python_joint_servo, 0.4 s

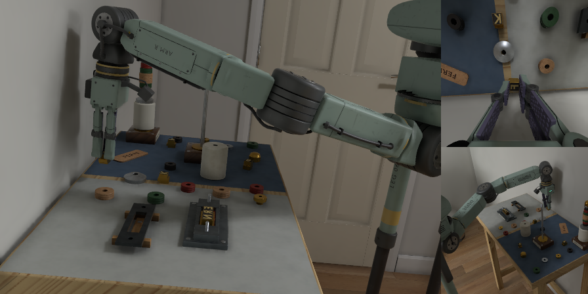R joints -7 105 83 57 83 101 159, 834 -245 933, 5 -3 -100, 49 87 0, 17. Torso joints 573. Base. Camera 1009 644 1219, -42 -86 -28, -91 41 9
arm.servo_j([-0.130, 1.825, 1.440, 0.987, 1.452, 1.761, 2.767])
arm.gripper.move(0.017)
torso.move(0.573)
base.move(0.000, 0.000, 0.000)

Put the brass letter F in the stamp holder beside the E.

arm.servo_j([-0.431, 1.862, 1.377, 1.378, 1.363, 1.767, 2.065])
arm.gripper.move(0.010)
